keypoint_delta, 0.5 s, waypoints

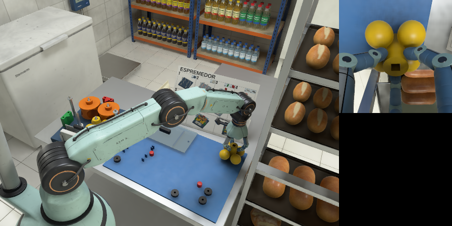R 294 937 838, 0 100 0, 86 0 51, 30, tips 0 -21 146, 19 11 145, -22 13 145. Base. Camera 1022, 0 66 75, 100 -1 0

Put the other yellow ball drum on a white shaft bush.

R470460507513501508487501493t500519490i477486485m524487487
